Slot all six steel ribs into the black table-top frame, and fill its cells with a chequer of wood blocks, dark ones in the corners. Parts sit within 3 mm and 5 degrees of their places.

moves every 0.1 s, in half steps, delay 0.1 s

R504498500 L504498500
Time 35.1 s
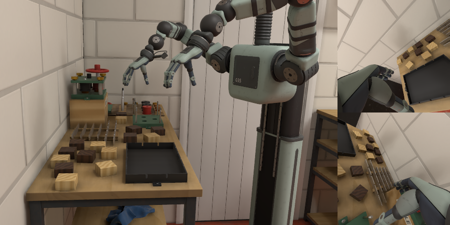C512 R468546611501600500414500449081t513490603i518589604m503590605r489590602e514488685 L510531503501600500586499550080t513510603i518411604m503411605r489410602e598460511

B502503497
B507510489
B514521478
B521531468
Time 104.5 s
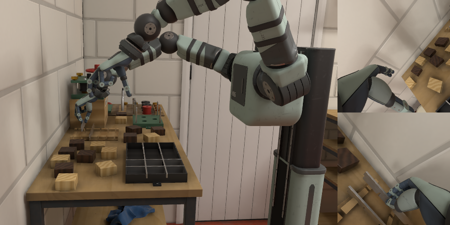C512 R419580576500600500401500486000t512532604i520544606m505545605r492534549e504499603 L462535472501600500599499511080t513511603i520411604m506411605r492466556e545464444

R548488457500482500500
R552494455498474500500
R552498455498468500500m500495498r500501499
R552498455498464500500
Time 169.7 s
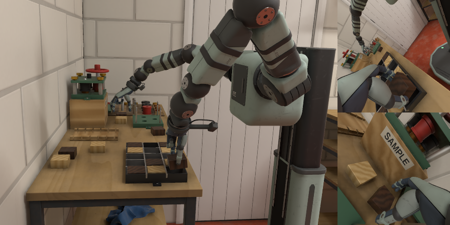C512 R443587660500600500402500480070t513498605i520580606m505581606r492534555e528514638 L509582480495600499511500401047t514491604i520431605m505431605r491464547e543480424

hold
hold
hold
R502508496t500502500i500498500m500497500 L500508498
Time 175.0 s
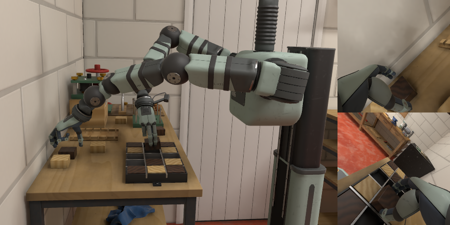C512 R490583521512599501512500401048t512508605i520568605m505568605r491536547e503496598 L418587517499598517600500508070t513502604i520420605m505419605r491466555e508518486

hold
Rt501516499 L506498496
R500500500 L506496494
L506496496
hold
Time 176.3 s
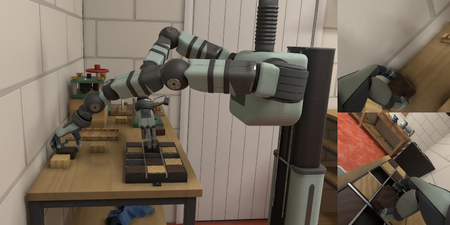C512 R489586520508600501512500401047t513508605i520568605m505568605r491536547e502497597 L418592517498598517600500510050t513493604i520429605m505431605r491466555e508522487

R510514499499500516500e498508506 Li500502500m500501500
R510514499499500516500e498510506 Lt500490500i499504500m500505499r500500498
R506508500499500510500 Lt500485499i499506500m500508499
Lm500507499r500500497
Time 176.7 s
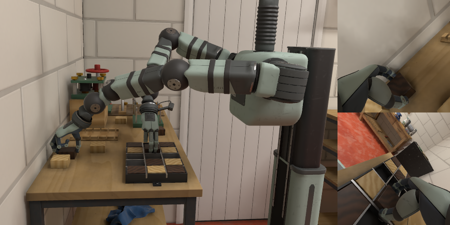C512 R490588520498600499512500401047t513508605i520568605m505568605r491537547e502498599 L418592517498598517600500510047t513491605i520431605m505431605r491466554e508522487

Lt500485498i500508499m500508498
Lr500500498
Rt500511499i499495500m500494499 Lr500500498
Rt500504500i500498500m500498500 Lm500507499r500500498
Rt500499500i500501500m500501500 L504496498
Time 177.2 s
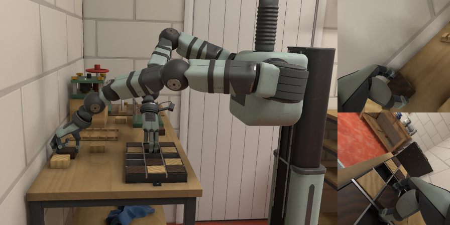C512 R490588520497600499512500401048t513508605i520568605m505568605r491536547e503498599 L418592517498598517600500510047t513491604i520431605m505431605r491466551e508522487

L504482498i499507500r500499498
R504496498i500501500m500501500 L506462498500500500500
R504482500t500499500i500501500m500502500 L518438495
R504468506t500497500i500503500m500503500 L534426490t501485498r500499498
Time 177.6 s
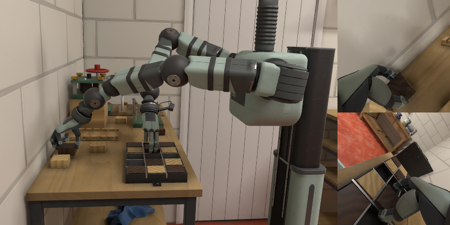C512 R490587520497600499512500401051t513506605i520570605m505570605r491536547e503497599 L419585517498599517600500510047t513491604i520431606m505431605r491465549e508515485

R506468532t500494500i500507500m500507500r500499502 L561442485498500500500e507418440
R505476560500498500500t500491500i500510500m500510500r500498505 L585470482
R504488582500496500500t500494500r501498506 L599488481496500498500
R505496596502496500500t500498500r501499505 L607496480494500498500
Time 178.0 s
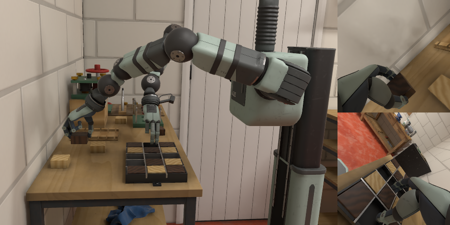C512 R490582532497600499513500401069t513498605i520579605m505579605r491534551e509494610 L435577513498599515599501510047t513491604i520431606m505431605r491464547e511497471

R507498602502494498500r500499504 L609500480492500498500
R505498602500492498500e548510568 L611500480492498498500
R505500604500492498500e549512564 L613502478492498496500
R505500602502490498500e547508552 L611502478492500496500
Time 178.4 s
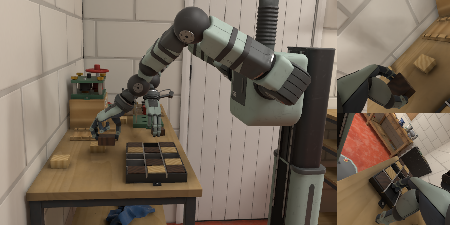C512 R491582555498600499518499402070t513498605i520580605m505580605r491533555e521495626 L458577509498600509599501511047t513491604i520431606m505431605r491464547e516486464

R505500600502490498500e544506542 L599506479494500498500
R505500600502490498500e542506536 L581516482494500498500
R505498600502492498500 L553524487
R505498602502494500500 L528526493
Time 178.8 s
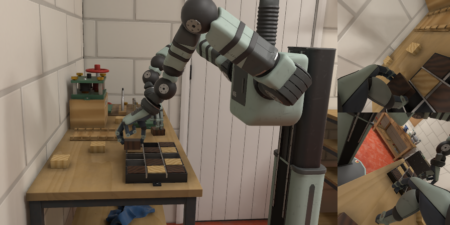C512 R492582577499600499525499403070t513498605i520580605m505581605r491533555e531496635 L476580505498600505599501511047t513491604i520431606m505431605r491464547e519483463

R505504590502494500500 L512520497
R504510572
R502516548 Lt502485498
R503520524502498500500
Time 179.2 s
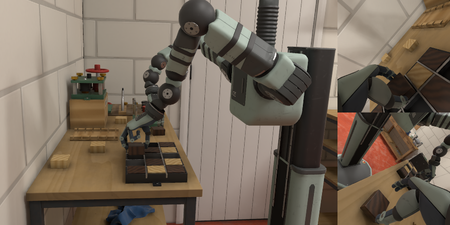C512 R492584593499600499528499404070t513498605i520580605m505581605r491533555e536497638 L477582505499600505599500511047t513491604i520431606m505431605r491464547e518484463

R504516508
hold
hold
R502498498
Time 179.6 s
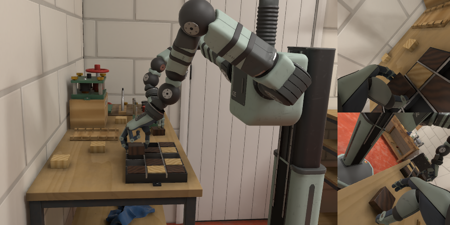C512 R492587595499600500529500404070t513498605i520580605m505581605r491533555e535497637 L477582505499600505599500511047t514491604i520431606m505431605r491464547e518484463

hold
hold
L502500498
L502500500
L502500500
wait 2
R502508496500502500500t500501500i500497500m500497500 L500506494502502500500
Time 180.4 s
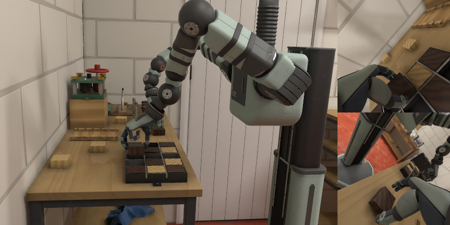C512 R492587595499600500529500404070t513498605i520580605m505581605r491533555e535497637 L477583505499600505599500511047t514491604i520431606m505431605r491464547e518484464

R502518494t500505500i500494500m500494500 L498512492502504500500
R502522496502502500500t500508500i500491500m500491500 L498512496
R502518498t500510500i500490500m500490500 L500510502502500500500
R504510498t500509500i500495500m500495500 L502510500508500502500
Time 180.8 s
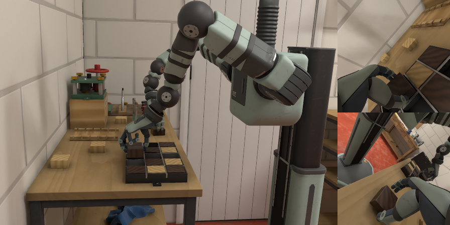C512 R492590594500600500527500404057t513504605i520573605m505573605r491533555e533499637 L476585505499600506600500509047t514491604i520431606m505431605r491464547e516486462

R504502498500500500500t500503500i500495500m500495500 L502510496512500501500
Ri500498500m500499500 L504512492516500501500
Rt500506500i499496500m500496500r500501499 L503514490516500503500t500485499
Rt501513499i499494500m500495499r500500497 L502508492510500501500
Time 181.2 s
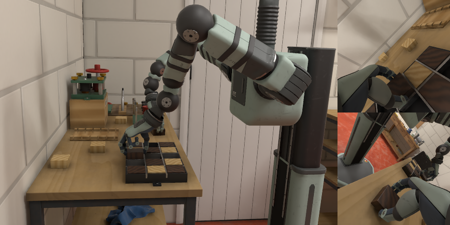C512 R492591594500600500527500404050t513507605i520569605m505569605r491533555e533499637 L476588504499599516600500509047t514491604i520431606m505431605r491464547e516490455

Rt501514499m500494499
Rt501515498i500492499m500493498r500500498 L502502498
Rm500492499r500500498
Rr500500498 L502498498500500500500
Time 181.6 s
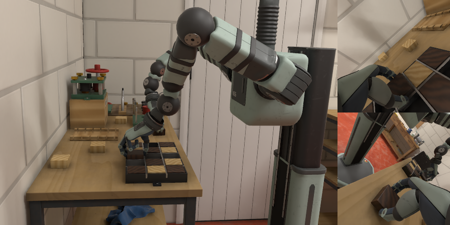C512 R492591594500600500527500404048t513508605i520568605m505568605r491534552e533499637 L476588504498598519600501509047t513491605i520431606m505432605r491464547e516490454

Rr500500498
hold
Rt501515499r500501498
R502498500 L502500498t500487498i500506499m500506499
R502484500 Lt500494500i500502500m500502500
